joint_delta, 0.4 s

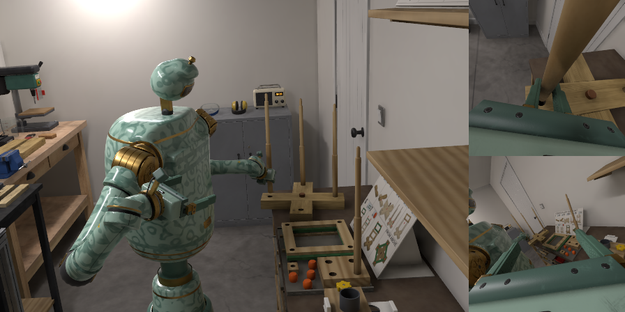R joints -13 48 58 119 -71 103 -62, 285 -361 488, 36 93 -7, 90 -37 -23, 110. L joints -37 28 36 114 14 -84 -80, 176 670 125, 9 80 -59, 99 -12 -1, 23. Torso joints 413. Base. Camera 777 -1365 911, -34 89 -30, 94 33 -7

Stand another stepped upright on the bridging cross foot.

L505492478486472515512479 B500500500
